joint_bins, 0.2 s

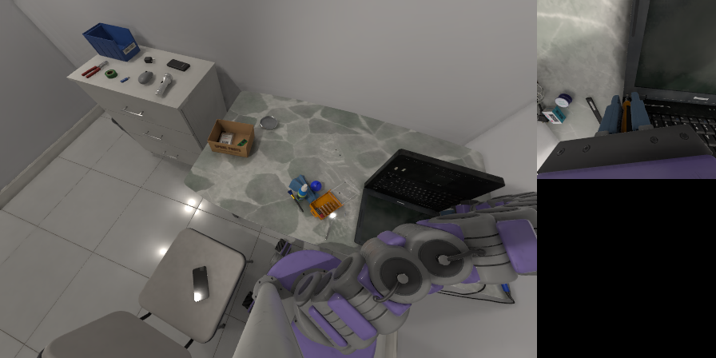R joints 11 21 19 13 -6 18 -71, 602 -349 60, 22 4 -98, -46 89 -7, 19. Torso joints 18. Base. Camera 25 173 797, 38 24 -89, 54 -84 0

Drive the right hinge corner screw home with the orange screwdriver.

134 128 125 129 134 127 62 0 128 128 128 128
